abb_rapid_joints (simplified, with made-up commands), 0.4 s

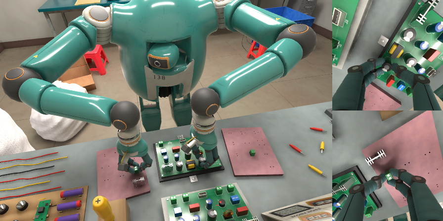R joints 78 58 -68 108 -101 85 -3, 446 -177 36, -1 -2 -100, -34 -94 2, 1, tips 0 -10 144, 12 12 146, -12 5 145. L joints 100 37 -88 94 -93 76 -73, 467 34 48, 3 4 -100, -88 -48 -5, 12, tips 0 16 144, 12 -14 146, -12 -13 147. Torso joints 456. Base. Camera 808 -127 594, -73 11 -67, 19 98 -4
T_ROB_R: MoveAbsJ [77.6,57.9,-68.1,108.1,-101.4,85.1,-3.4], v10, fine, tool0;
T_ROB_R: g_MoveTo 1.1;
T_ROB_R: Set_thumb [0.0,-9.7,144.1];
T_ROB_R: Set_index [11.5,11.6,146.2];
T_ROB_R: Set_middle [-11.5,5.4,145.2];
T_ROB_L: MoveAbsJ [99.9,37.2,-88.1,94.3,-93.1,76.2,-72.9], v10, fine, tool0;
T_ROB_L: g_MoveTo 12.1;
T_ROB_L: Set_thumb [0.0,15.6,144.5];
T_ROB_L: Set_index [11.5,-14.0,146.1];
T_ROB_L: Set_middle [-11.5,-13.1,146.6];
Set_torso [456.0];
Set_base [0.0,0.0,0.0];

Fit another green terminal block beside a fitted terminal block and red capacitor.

T_ROB_R: MoveAbsJ [79.9,58.9,-66.2,109.2,-98.0,87.9,-1.5], v80, fine, tool0;
T_ROB_R: g_MoveTo 0.0;
T_ROB_R: Set_thumb [0.0,3.5,137.5];
T_ROB_R: Set_index [11.5,-2.4,140.1];
T_ROB_R: Set_middle [-11.5,-2.9,141.3];
T_ROB_L: MoveAbsJ [99.7,37.1,-88.1,94.1,-93.3,76.1,-73.0], v10, fine, tool0;
T_ROB_L: g_MoveTo 19.7;
T_ROB_L: Set_thumb [0.0,18.7,144.7];
T_ROB_L: Set_index [11.5,-18.1,146.2];
T_ROB_L: Set_middle [-11.5,-17.4,147.0];
